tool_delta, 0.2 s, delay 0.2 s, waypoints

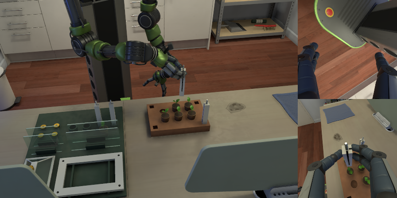R 122 636 960, 81 58 -11, -13 0 -99, 15, tips 0 -16 144, 12 15 146, -12 16 146. L 5 1079 1427, -31 94 14, -86 -34 38, 126, tips 0 75 145, 12 -74 147, -12 -74 147. Base. Camera 1640, -2 63 78, 100 3 0

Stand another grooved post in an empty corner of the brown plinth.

R500440585516500489486t500514494i500488495m500489496 L500501500501500500500 B500499500
